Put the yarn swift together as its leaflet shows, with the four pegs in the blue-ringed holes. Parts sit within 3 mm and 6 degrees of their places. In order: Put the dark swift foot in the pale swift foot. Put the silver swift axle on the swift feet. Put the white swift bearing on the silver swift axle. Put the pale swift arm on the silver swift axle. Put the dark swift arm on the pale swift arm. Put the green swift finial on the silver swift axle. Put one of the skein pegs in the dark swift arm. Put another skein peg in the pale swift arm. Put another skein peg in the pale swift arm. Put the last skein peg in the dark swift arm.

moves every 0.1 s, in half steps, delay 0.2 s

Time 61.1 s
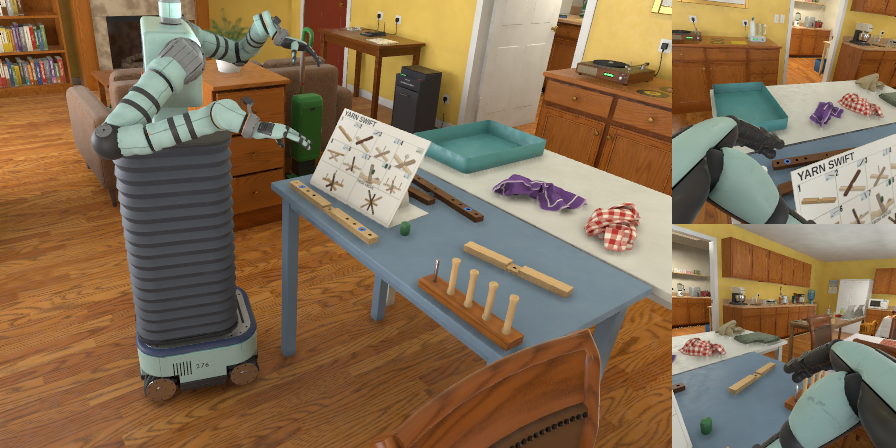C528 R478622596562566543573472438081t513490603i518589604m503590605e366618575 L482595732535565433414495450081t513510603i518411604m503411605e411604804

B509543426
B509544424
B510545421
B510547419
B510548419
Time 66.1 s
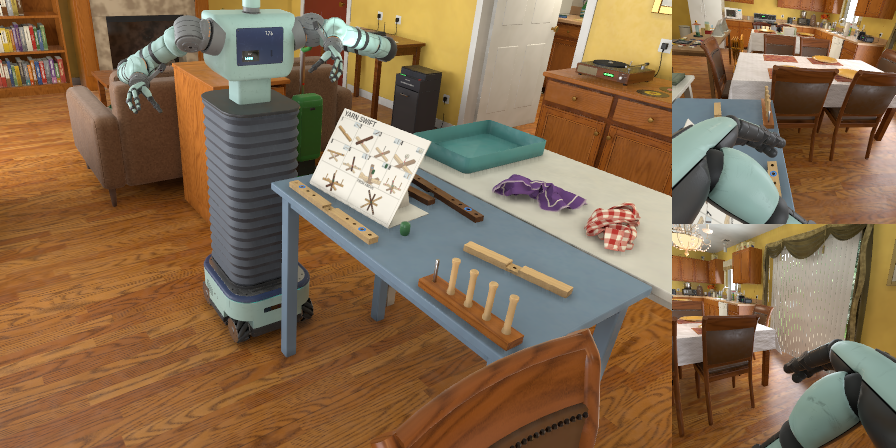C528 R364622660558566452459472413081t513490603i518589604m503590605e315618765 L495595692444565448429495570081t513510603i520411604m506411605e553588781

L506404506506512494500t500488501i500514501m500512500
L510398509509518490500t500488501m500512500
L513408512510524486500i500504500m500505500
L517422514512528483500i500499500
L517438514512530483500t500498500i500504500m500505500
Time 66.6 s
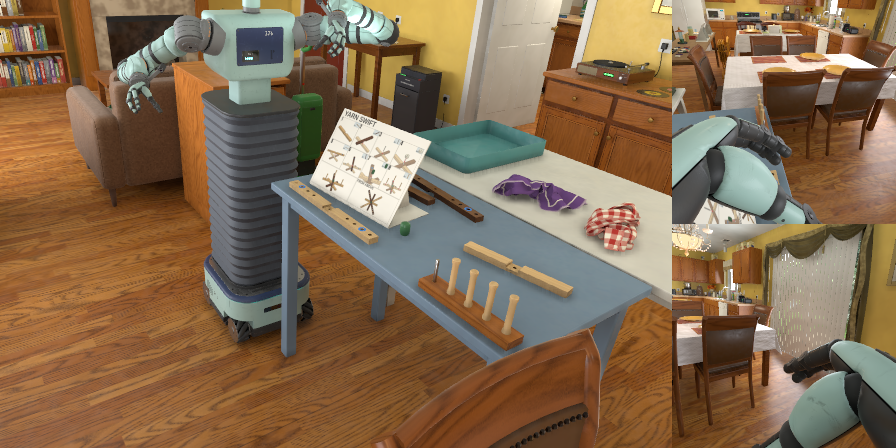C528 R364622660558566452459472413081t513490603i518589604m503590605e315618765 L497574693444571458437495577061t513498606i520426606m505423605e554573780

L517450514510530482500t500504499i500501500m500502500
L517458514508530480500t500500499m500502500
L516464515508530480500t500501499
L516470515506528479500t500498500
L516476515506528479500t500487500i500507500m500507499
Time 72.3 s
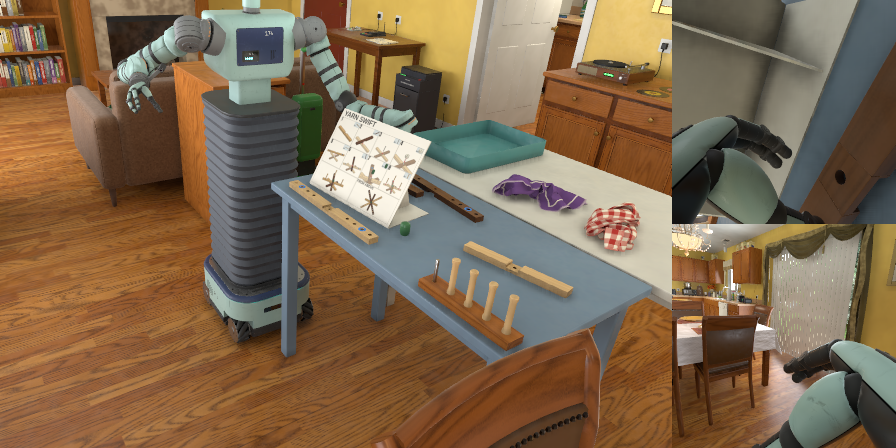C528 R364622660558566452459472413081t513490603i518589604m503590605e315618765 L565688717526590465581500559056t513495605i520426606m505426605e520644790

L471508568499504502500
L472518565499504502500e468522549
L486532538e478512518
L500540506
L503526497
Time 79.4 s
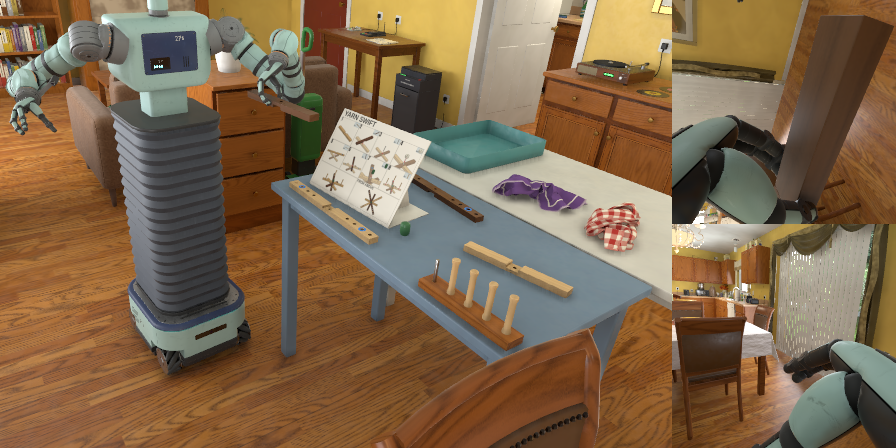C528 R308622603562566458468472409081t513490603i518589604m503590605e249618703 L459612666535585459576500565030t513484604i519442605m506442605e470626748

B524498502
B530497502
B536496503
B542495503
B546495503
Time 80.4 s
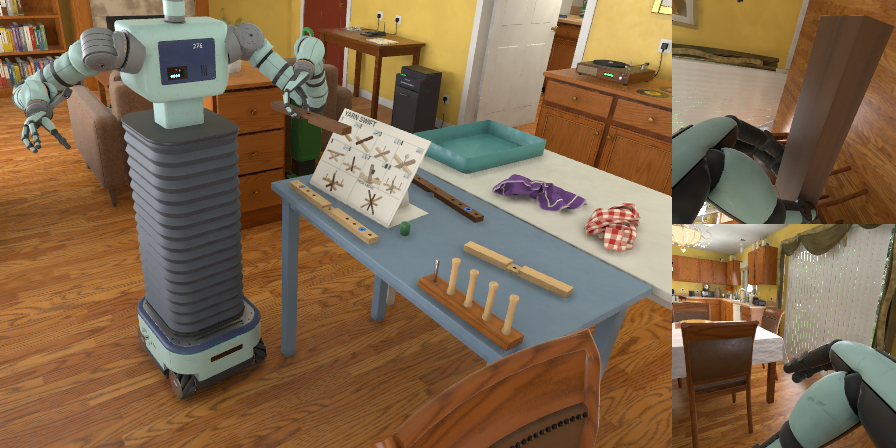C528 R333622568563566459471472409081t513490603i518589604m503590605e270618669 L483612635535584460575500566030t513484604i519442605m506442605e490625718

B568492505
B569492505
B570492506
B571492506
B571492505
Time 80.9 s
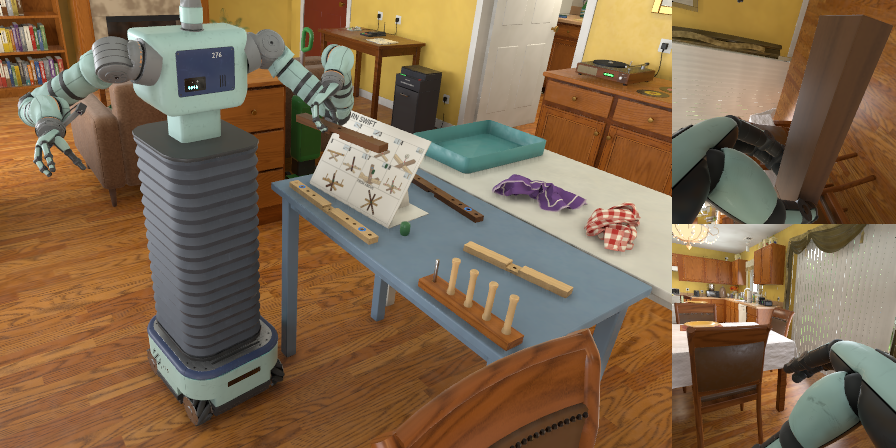C528 R356622535564566461472472408081t513490603i518589604m503590605e291618636 L505612605536585461573500568030t513484604i519442605m506442605e510625689

B569493505
B567493505
B566493505
B563493505
B560493505
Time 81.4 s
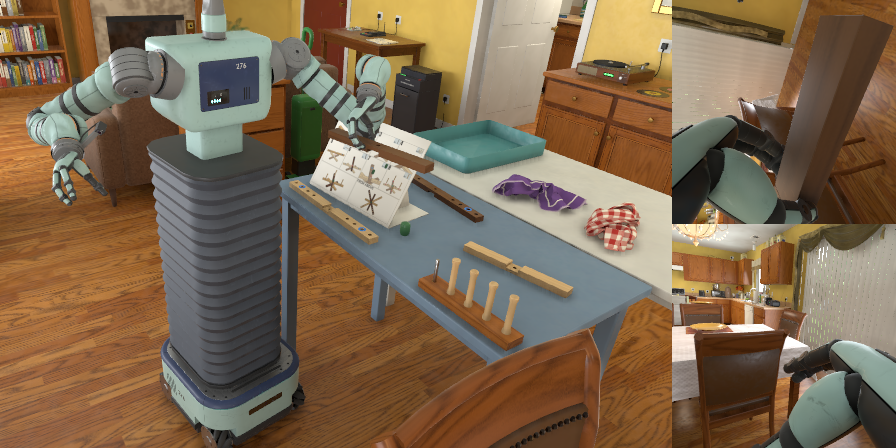C528 R382622502565566462474472407081t513490603i518589604m503590605e314618601 L529613575537585462572500569030t513484604i519442605m506442605e531625659

B556494505
B552494504
B547494503
B541495503
B536496503
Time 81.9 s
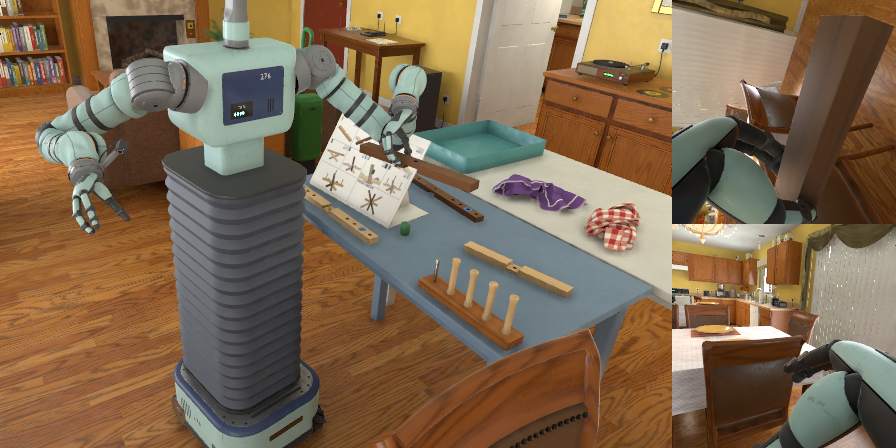C528 R403622475565566463476472407081t513490603i518589604m503590605e333618573 L549613550537585462571500571030t513484604i519442605m506442605e550625635

B530497503
B524498502
B517498501
B511498501
hold
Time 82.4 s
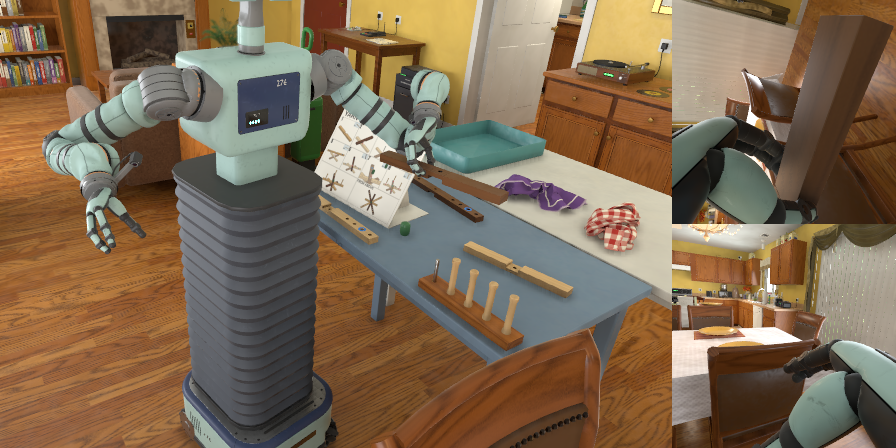C528 R414622461566566464477472407081t513490603i518589604m503590605e345618557 L560613538538585463570500571030t513484604i519442605m506442605e561625621

hold
hold
hold
hold
hold
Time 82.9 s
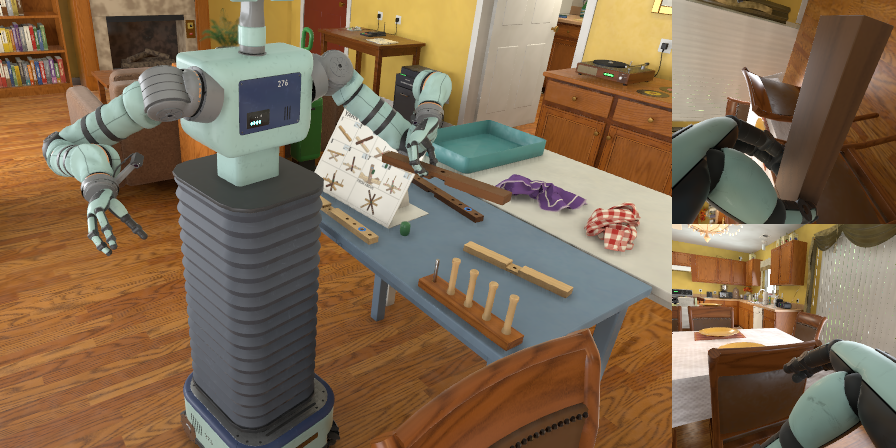C528 R415622460566566464477472407081t513490603i518589604m503590605e347618554 L560612537538584462570500571030t513484604i519442605m506442605e563625618

Lt502467488i499516495m498517492
hold
hold
L515488511500490500500
L533484516500478500500
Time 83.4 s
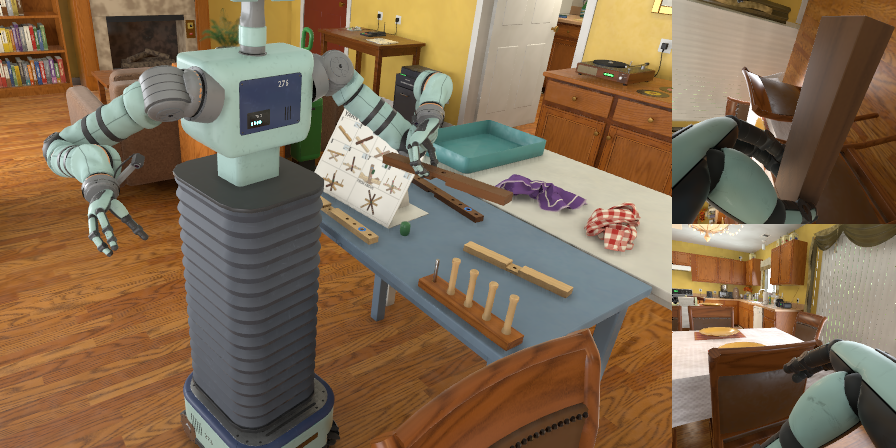C528 R415622460566566464477472407081t513490603i518589604m503590605e347618554 L560612537538585463570500571030t513484604i520442605m505442605e563625618

L546494520500470500500
L556506523498464499500e495510522
L559514525498462499500e488518519
L559520525500462500500e488518519
L559524525500462500500e486518519
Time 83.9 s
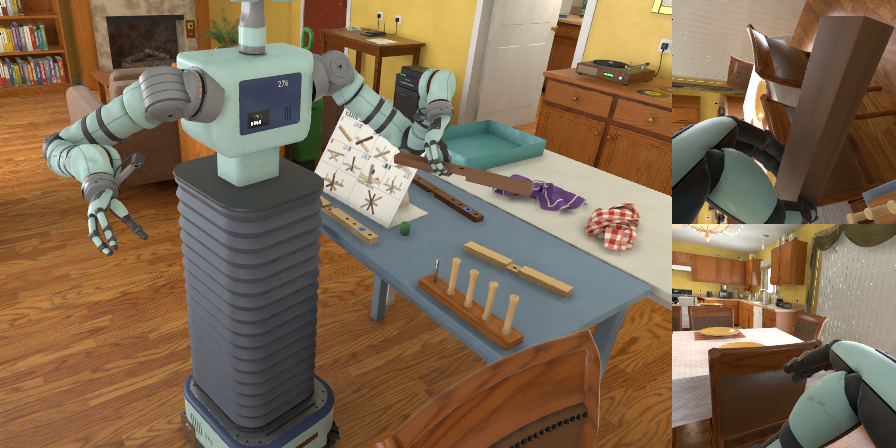C528 R415622460566566464477472407081t513490603i518589604m503590605e347618554 L574613542547585475547501588030t513484604i520442605m505442605e563626624

L557528526500462500500e485520516
L559530527501462498500e481520513
L559534525501462498500
L559538525500462500500
L559540525498462499500
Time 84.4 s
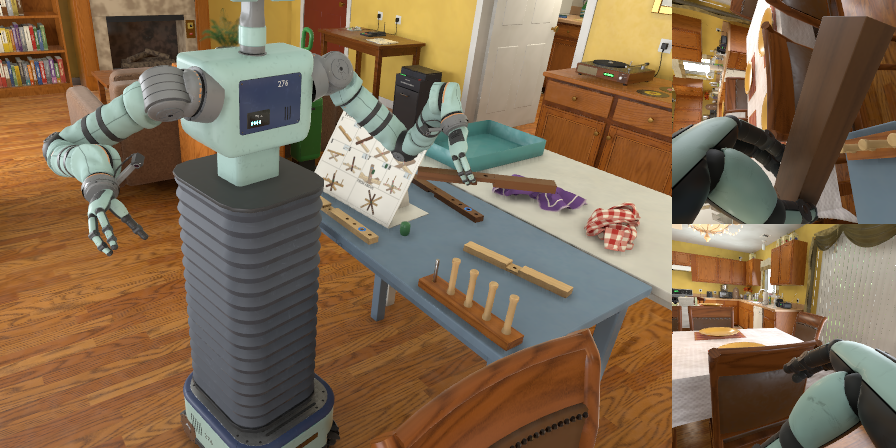C528 R415622460566566464477472407081t513490603i518589604m503590605e347618554 L589621549552585491516501599030t513484604i520442605m505442605e559630627

L560544523499462497500
L560548523501462498500
L559552525501462498500
L559558525501462498500
L557566524501462498500
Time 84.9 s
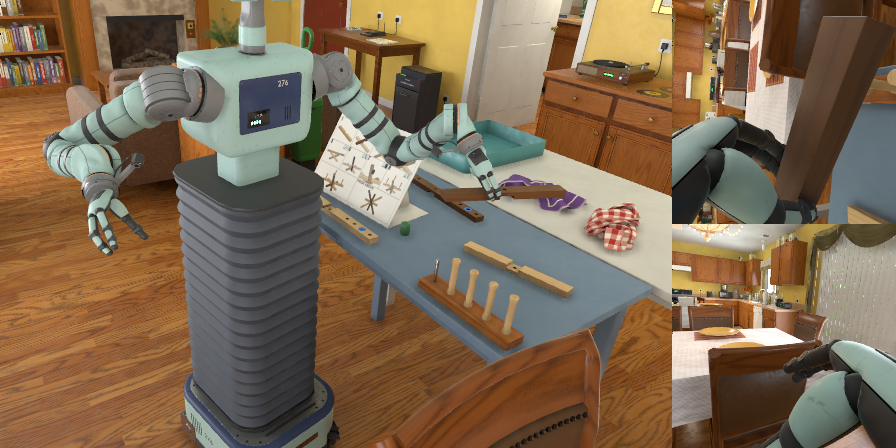C528 R415622460566566464477472407081t513490603i518589604m503590605e347618554 L606634556551585510479501598030t513484604i520442605m505442605e555635629

L557570524499464497500
L554574521499466497500
L550580520501468498500
L543584517500472500500
L538586514498476499500
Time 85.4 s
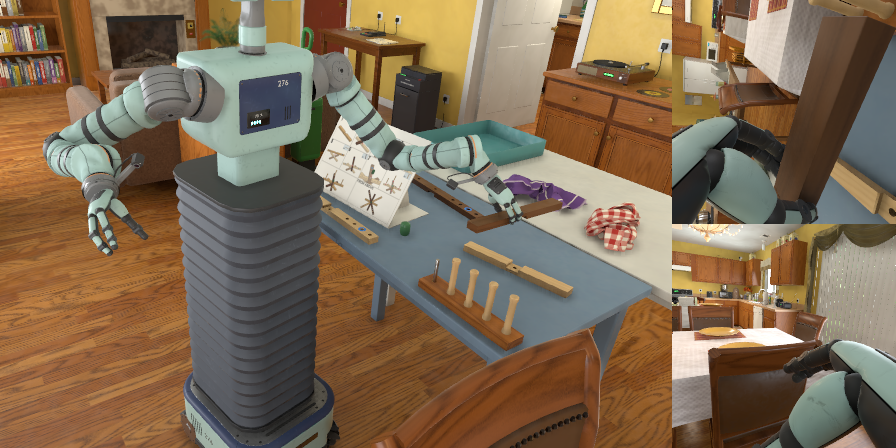C528 R415622460566566464477472407081t513490603i518589604m503590605e347618554 L624656563544585528445502583030t513484605i520442605m505442605e551638627

L530590511499480497500
L520590508501486498500
L511576505501492498500
L505556504
L499538502
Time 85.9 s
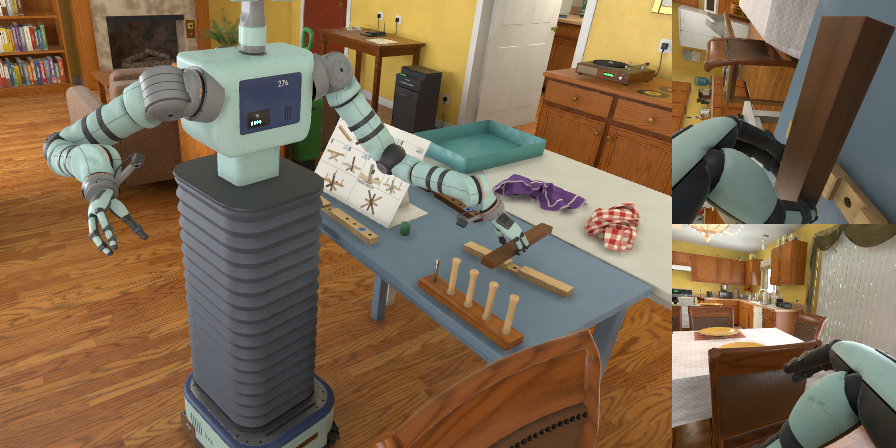C528 R415622460566566464477472407081t513490603i518589604m503590605e347618554 L631679566539585534432502573030t513484605i520442605m505442605e550639623

L500522500500500500500
L500508500
hold
L497498501
hold
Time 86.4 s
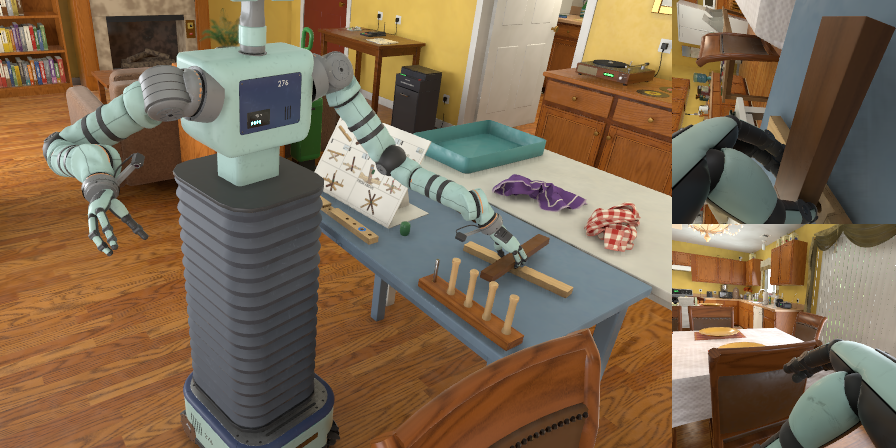C528 R415622460566566464477472407081t513490603i518589604m503590605e347618554 L632687566539585535431502573030t513484605i520442605m505442605e549639621

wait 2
L503508499
L505518497501500503500
L503518499
L500512500
L497506501
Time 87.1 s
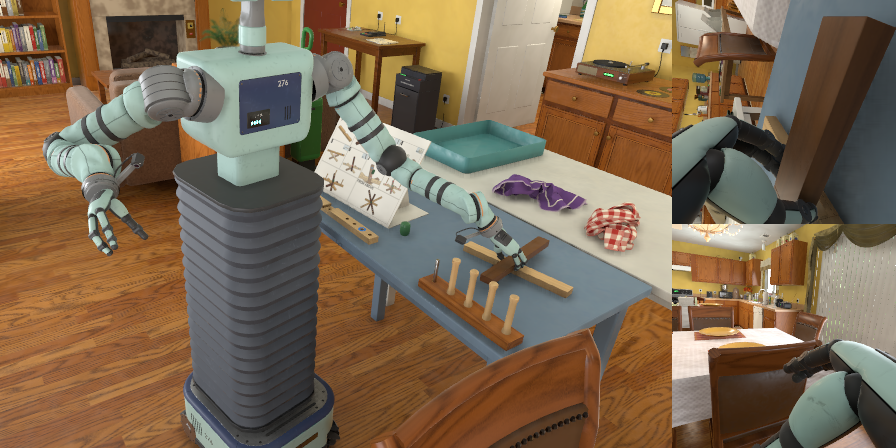C528 R415622460566566464477472407081t513490603i518589604m503590605e347618554 L632690566538585535431501573030t513484605i520442605m505442605e550639620

L497500501
L499498502
hold
hold
hold
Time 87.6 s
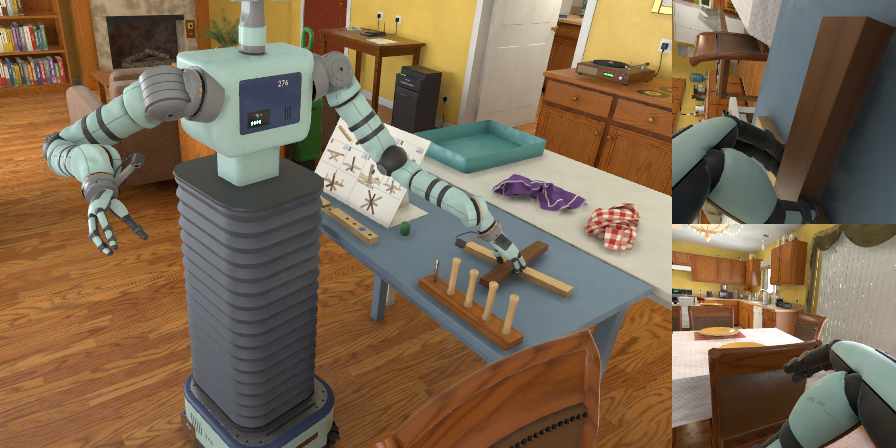C528 R415622460566566464477472407081t513490603i518589604m503590605e347618554 L632692566538586535431501573030t513484605i520442605m505442605e550639619

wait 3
L497502501
L497506501
L499508502
L499506502t501467489
L497506501t501469490m500516493
L497508501
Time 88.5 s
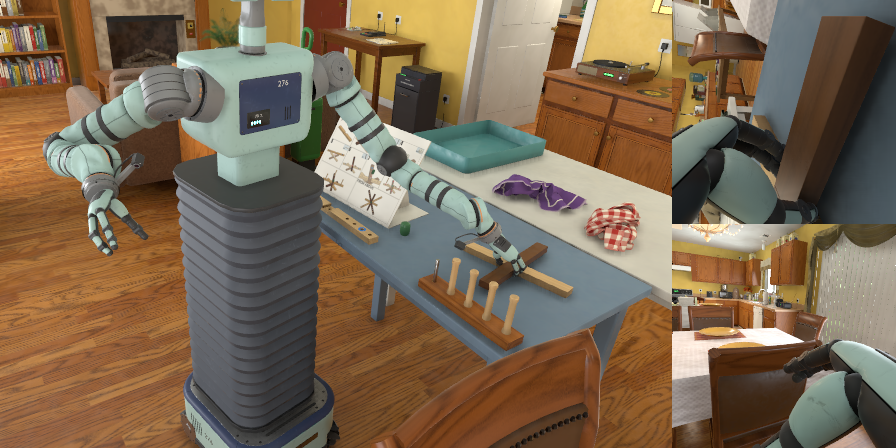C528 R415622460566566464477472407081t513490603i518589604m503590605e347618554 L632694566538586535431501573030t513484604i520442605m505442605e550639618

Lt502471491i498514496m499515494
L499500502t502472492
hold
Lt502473492
hold
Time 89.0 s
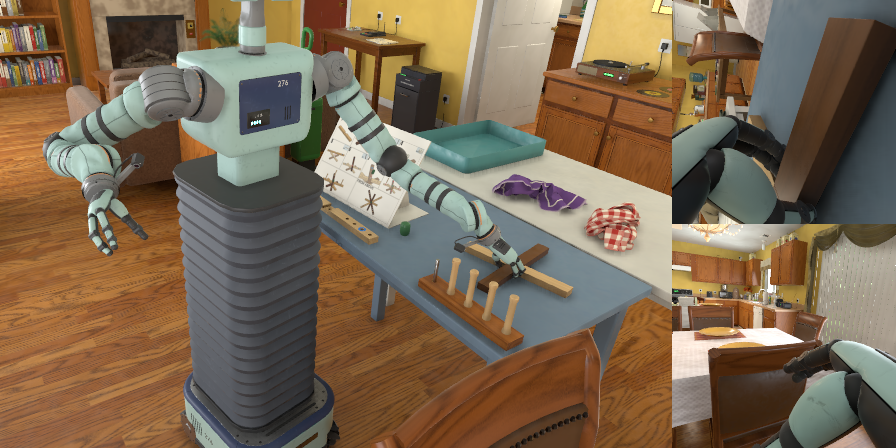C528 R415622460566566464477472407081t513490603i518589604m503590605e347618554 L632696566538586535431501573030t512484605i520442605m505442605e549639618

Lt503468489i499516495m500516493
L499498502t502473492i499513496m500514494
Lt501491499i500504499m500505499
Lt500501500i499499500m499500500
Lt500501500i499499500m499499500
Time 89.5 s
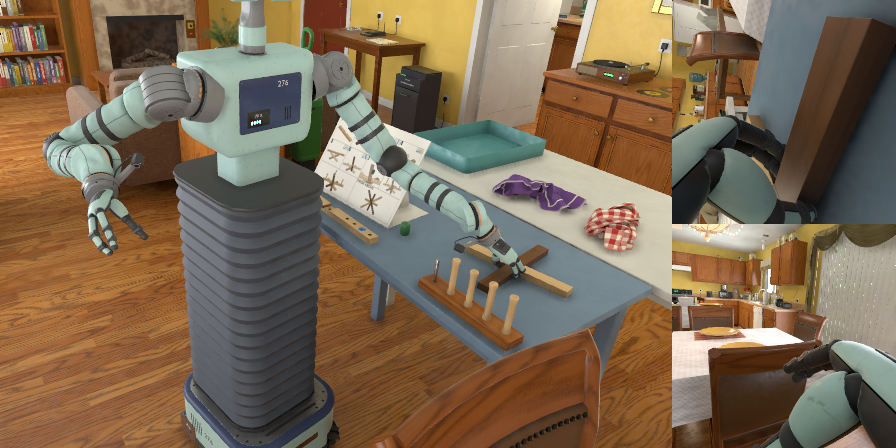C528 R415622460566566464477472407081t513490603i518589604m503590605e347618554 L632696566538586535431501573031t512485605i520442605m505441605e550639618

Lt500502500i499498500m500498500
Lt500502500i500498500m500498500
Lt500504500i500494500m500495500
Lt500507500i500490500m500491500
Lt501505500
Lt501502500i501495500
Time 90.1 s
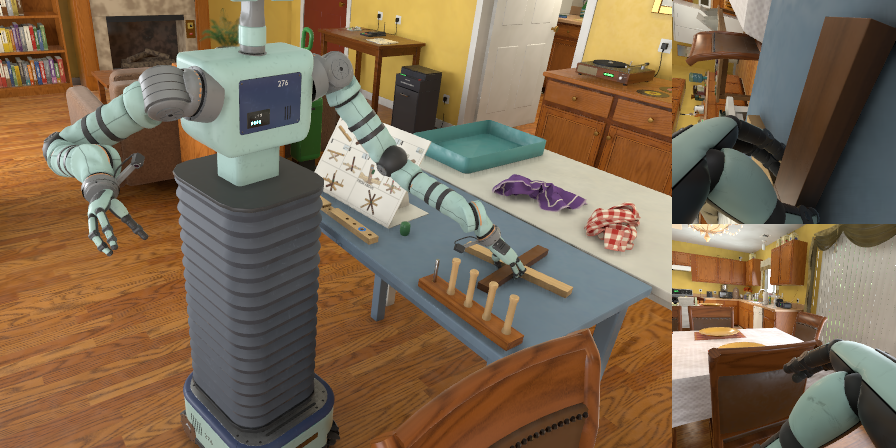C528 R415622460566566464477472407081t513490603i518589604m503590605e347618554 L632696566538585535431501573038t512488605i519437605m505437606e549639618

hold
Lm501499500
L498494499
L497482497
L495470496
L493466496
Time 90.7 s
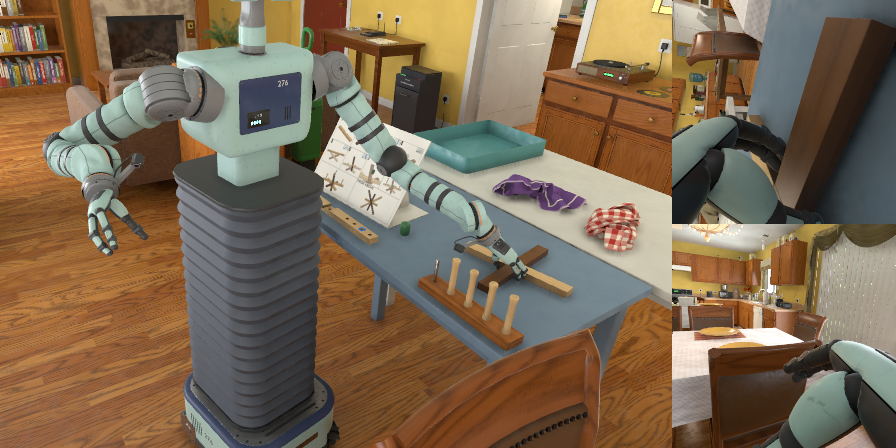C528 R415622460566566464477472407081t513490603i518589604m503590605e347618554 L632695566538585535431501573051t513492605i520429605m506430606e549639618

L493470496
L497480497
hold
hold
hold
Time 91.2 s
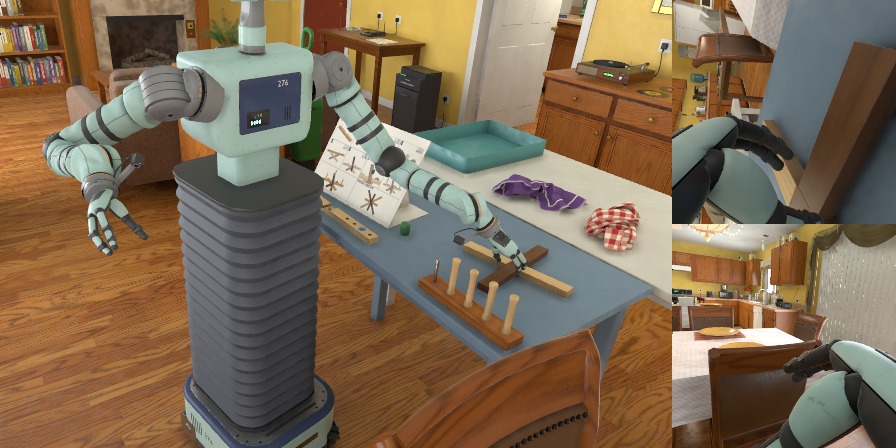C528 R415622460566566464477472407081t513490603i518589604m503590605e347618554 L630689565538585535431501573051t513492605i520429605m506429606e549639619

Le510494509
Le526482523
Le537470528
Le540464525
Le540460521
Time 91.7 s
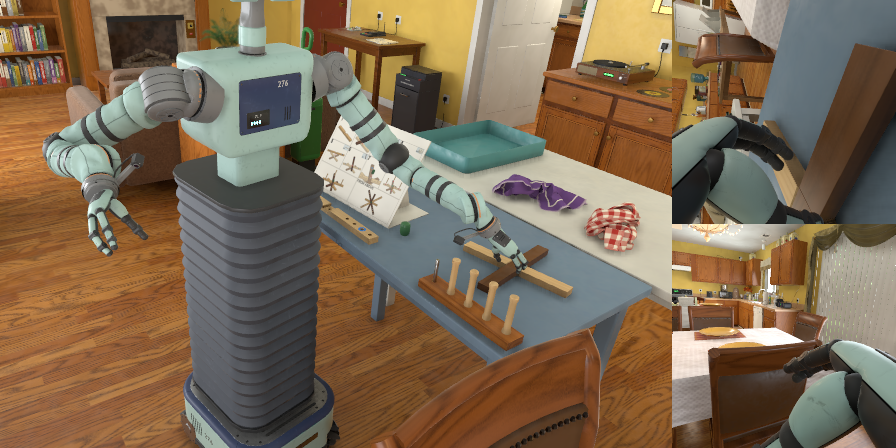C528 R415622460566566464477472407081t513490603i518589604m503590605e347618554 L630689565538585535431501573051t513492605i520429605m506429606e551638621

Le538458514
Le537456509
Le534456506
hold
hold
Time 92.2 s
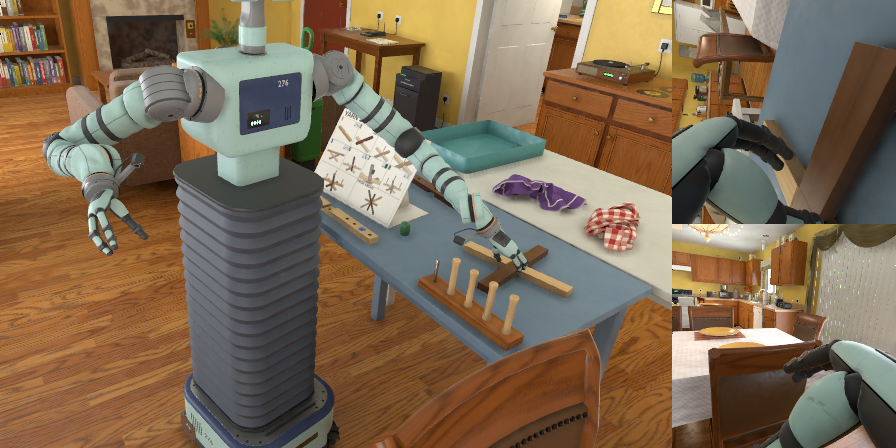C528 R415622460566566464477472407081t513490603i518589604m503590605e347618554 L630689565539585535431501573051t513492605i520429605m506429606e562627626

hold
L494466500497498501500i500501500m500501500e510484514
L485434495497496503500t500494500i500506500m500507500
L466420489493492508500t500489500i500511500m500511500
L448418484488486511500i500507500m500506500
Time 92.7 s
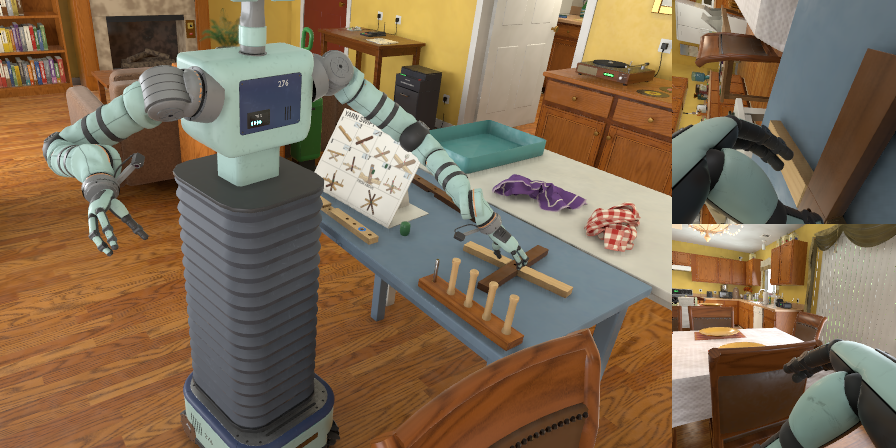C528 R415622460566566464477472407081t513490603i518589604m503590605e347618554 L630684565537586535430501572050t513492605i520430605m506430606e565622628

L431426479485482514500t500496500i500506500m500505500
L422436474483478516500i500502500
L415450472480476517500t500493498i499505499m500506498
L411460470480476517500t500498500i500501500m500501500e486524491
L410468472479476514500t500499500m500499500
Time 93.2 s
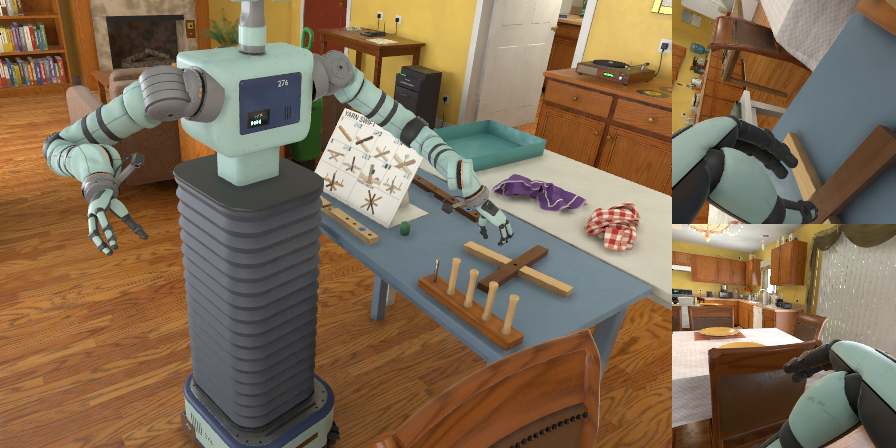C528 R415622460566566464477472407081t513490603i518589604m503590605e347618554 L612666559522594527420502560031t513483605i520440606m506440606e566621633

L410476472477476514500
L410486472477476514500
L412494473477476512500
L427506478480480511500
L448516484486486506500
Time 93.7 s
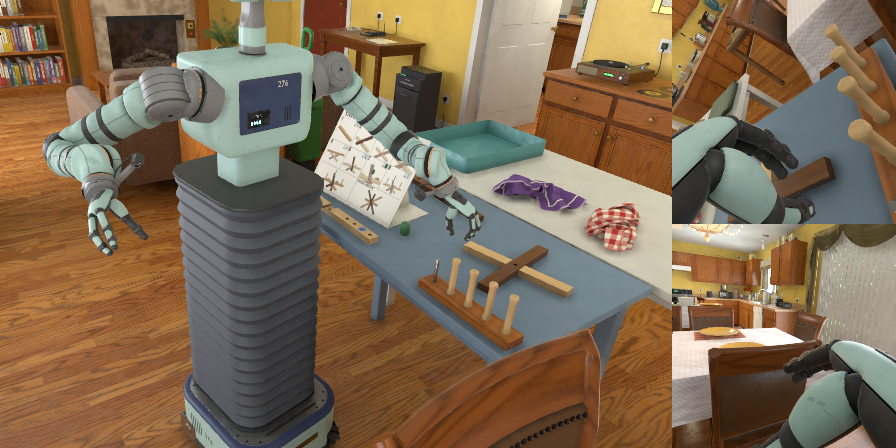C528 R415622460566566464477472407081t513490603i518589604m503590605e347618554 L586660550505600508408501540028t513481604i520441606m506440605e559631630

L473512492
L492502498497498501500
hold
hold
L501498503
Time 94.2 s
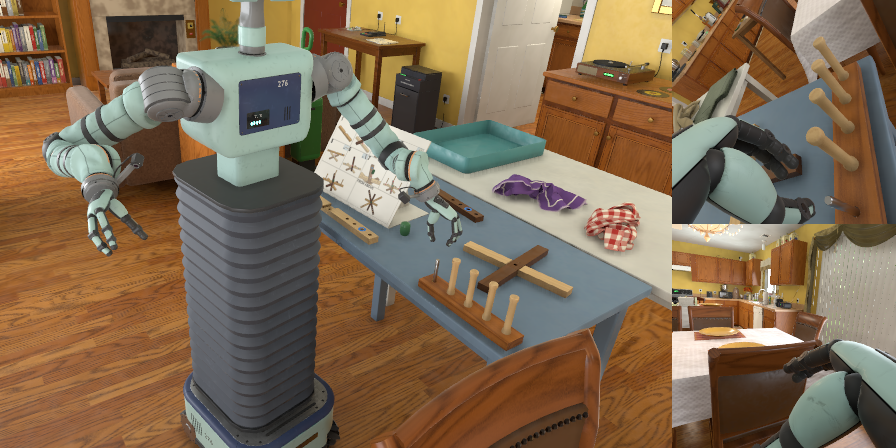C528 R415622460566566464477472407081t513490603i518589604m503590605e347618554 L577663547500600499405501532028t513481604i520441606m506440605e552638627

hold
L501498503
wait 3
L502522501502500501500e503496505
L500548500e500498508
L500556500e495504509
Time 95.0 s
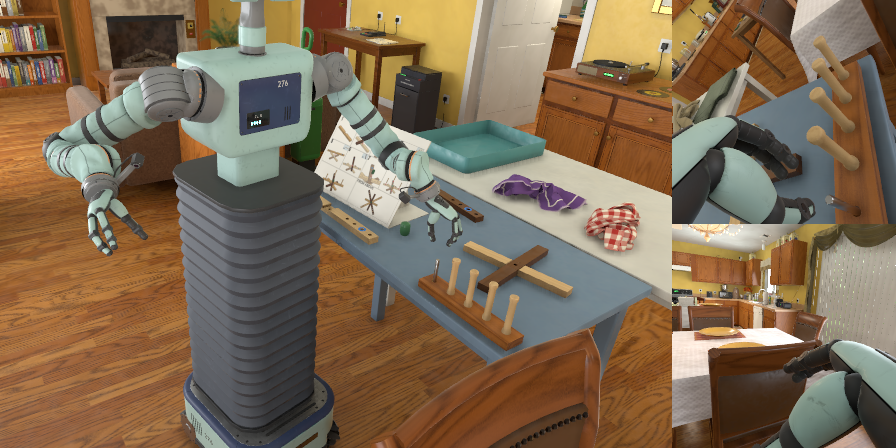C528 R415622460566566464477472407081t513490603i518589604m503590605e347618554 L577663547500600499405500532028t513481604i520441606m506440605e552638627

L499558502e494506506
L499552502e494504506
L499538502e497504503
L500520500
hold
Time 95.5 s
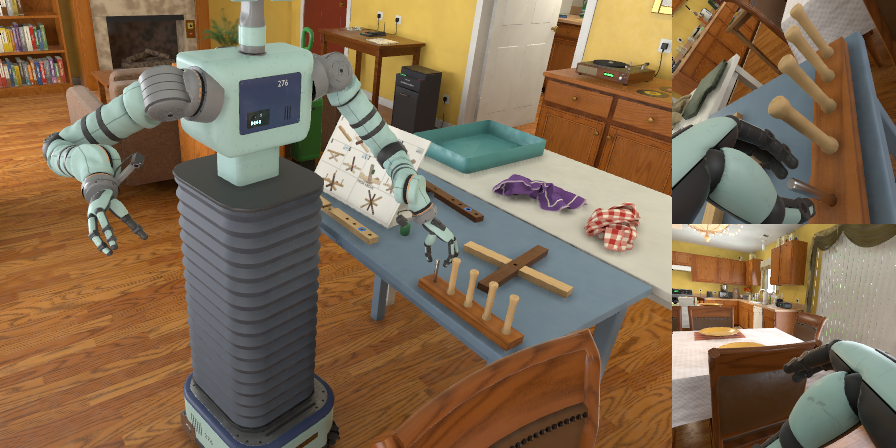C528 R415622460566566464477472407081t513490603i518589604m503590605e347618554 L577680547500600500405500532028t513481604i520441606m506440605e551638629

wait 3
L501498503
Lt500495500i500506500m500505500
hold
Lt500495500i500506500m500505500
Lt500496500i500506500m500505500
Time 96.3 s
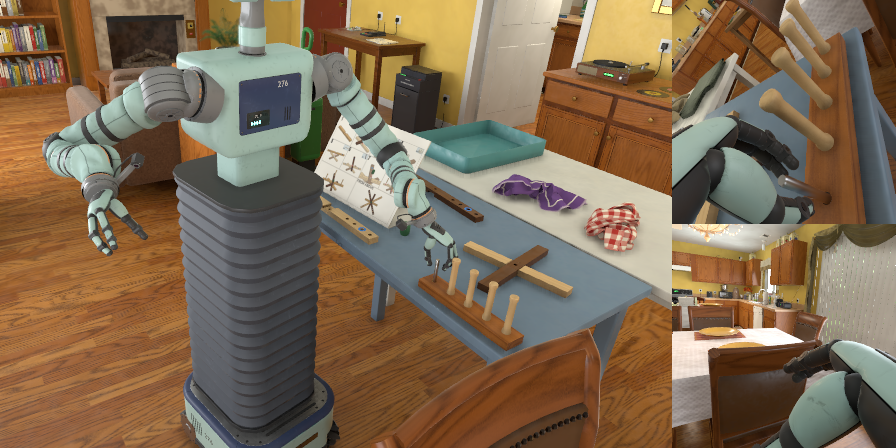C528 R415622460566566464477472407081t513490603i518589604m503590605e347618554 L577681547500600500405500532023t513479605i520444606m506443605e551639629

Lt500496500i500506500m500505500
Lt500496500i500506500m500505500
Lt500495500i500507500m500505500
Lt500495500i500507500m500505500
Lt500495500m500506500
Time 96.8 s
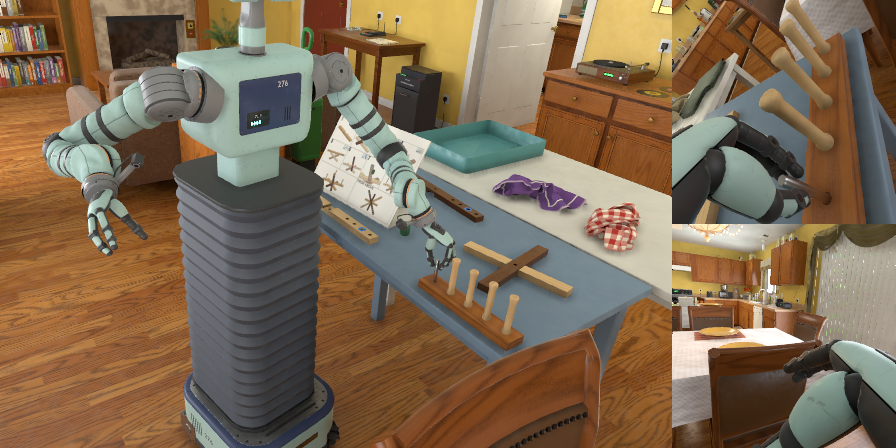C528 R415622460566566464477472407081t513490603i518589604m503590605e347618554 L577681547500600500405500532007t513472605i521453606m506451605e551639629

Lt500500499i499502499m500504500
Lt500495498i499503499m499502498
Lt501489497i499504499m499502498
Li499503499
Lt502490497m500503498
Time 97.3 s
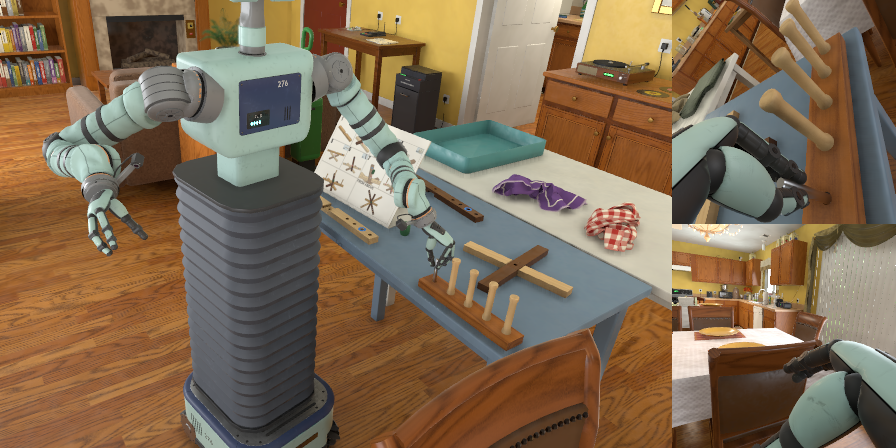C528 R415622460566566464477472407081t513490603i518589604m503590605e347618554 L577681547500600500405500532002t512471605i520459605m505454605e551639629

Lm500505498
hold
hold
hold
hold
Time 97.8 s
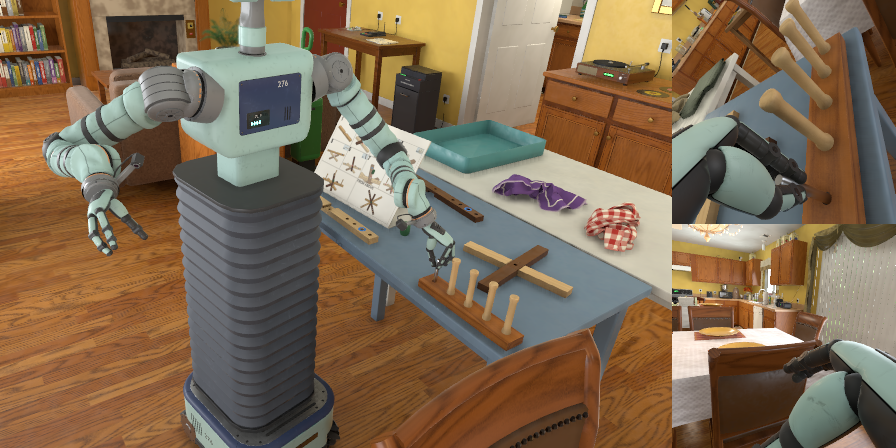C528 R415622460566566464477472407081t513490603i518589604m503590605e347618554 L577681547500600500405500532001t513469604i520458606m505453606e551639629

L498496499
hold
hold
hold
L502484501
L502470501
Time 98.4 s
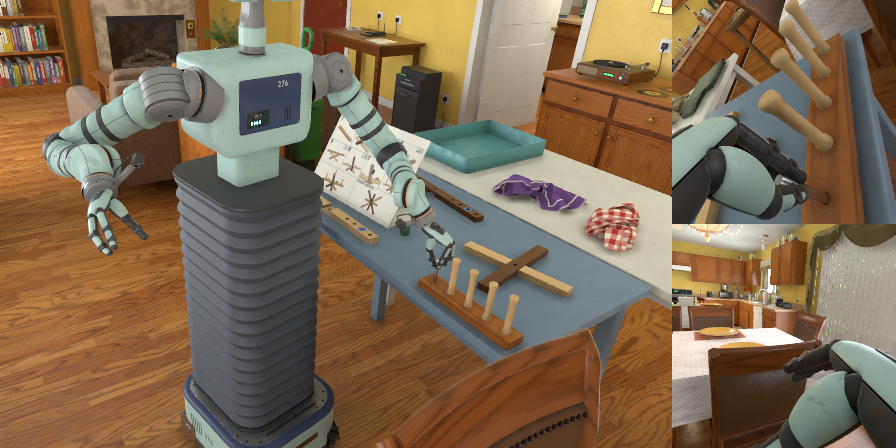C528 R415622460566566464477472407081t513490603i518589604m503590605e347618554 L577681547500600500405500532001t513469604i520458606m505453606e551639629

L501464503
L507462504500498500500
L529462513501494498500t500493498
L554464523499488497500
L572470533499484497500e522476515
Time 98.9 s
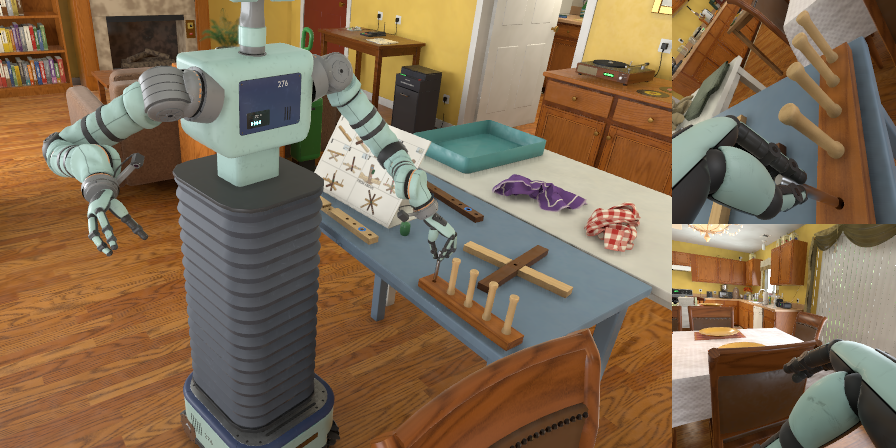C528 R415622460566566464477472407081t513490603i518589604m503590605e347618554 L577674547500600500405500531001t513469604i520458606m505453606e551638629

L584478539499482496500e526472518
L588484540499484496500e526472518
L590488540499486496500e524472518
L590490540499488496500e522472515
L588494540499490496500e522472511
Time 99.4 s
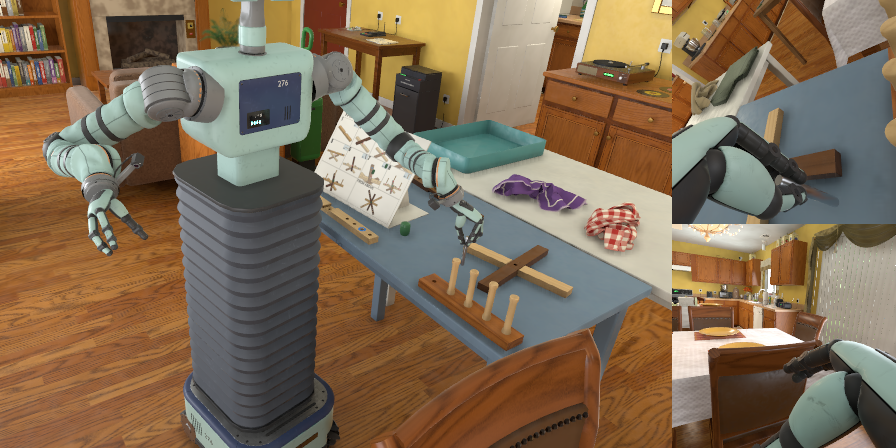C528 R415622460566566464477472407081t513490603i518589604m503590605e347618554 L598667556503600499402503518001t512469604i520458606m505453606e557632633

L588500540499490497500
L588502540499492497500
L588506540
L583514536501496498500
L565520528
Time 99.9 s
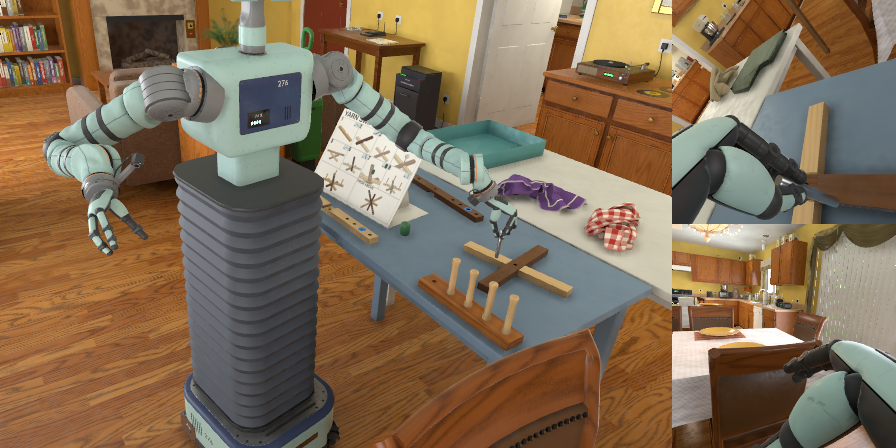C528 R415622460566566464477472407081t513490603i518589604m503590605e347618554 L625667568505600499400505507001t512469604i520458606m505453606e564623635

L542522519
L522514511m500506497
hold
hold
Li500502499m499505497
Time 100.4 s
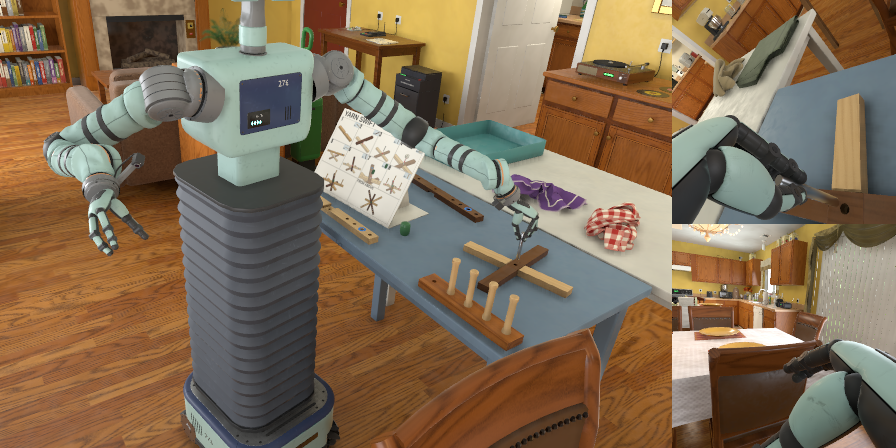C528 R415622460566566464477472407081t513490603i518589604m503590605e347618554 L639672573505600500400505506001t512469604i520458606m505453606e566621632

Lt500494498
hold
L498498499
hold
hold
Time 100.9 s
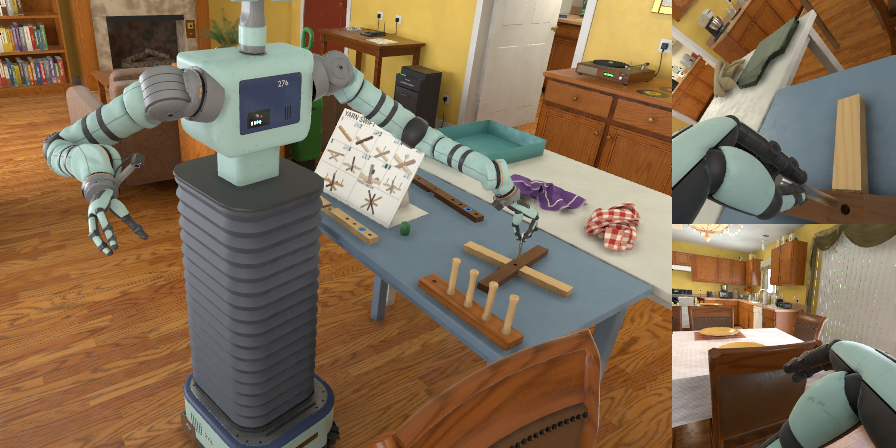C528 R415622460566566464477472407081t513490603i518589604m503590605e347618554 L639672573506600500400506506001t512469604i521458605m505454605e566621632

hold
L497506501
L497514501503500499500
L497510501
L498502499
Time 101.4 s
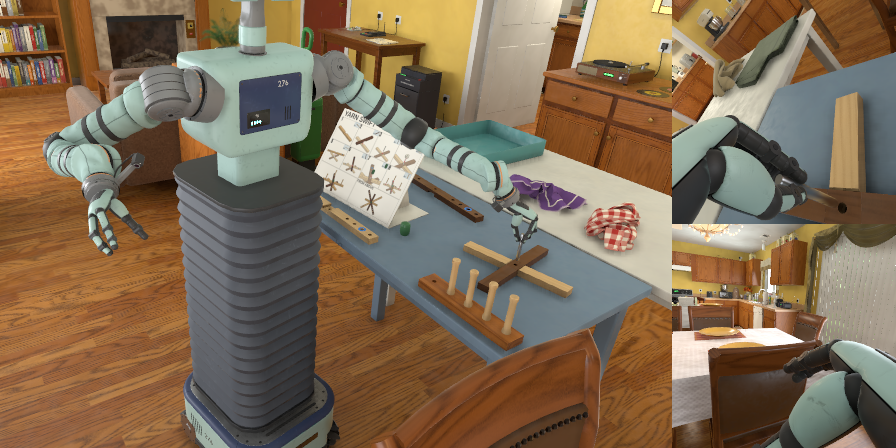C528 R415622460566566464477472407081t513490603i518589604m503590605e347618554 L638674573506600500400506506001t512469604i521458605m505454605e565621632

hold
hold
L498504499
L498512499
L499514502
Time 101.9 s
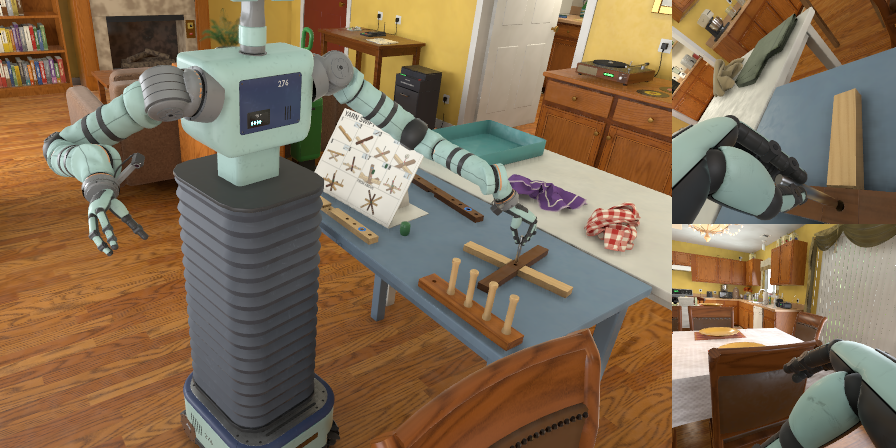C528 R415622460566566464477472407081t513490603i518589604m503590605e347618554 L638675573506600501400506506001t512469604i521458605m505454605e565622631

L499512502
L500510500
L500508500
L497506501
L497502501
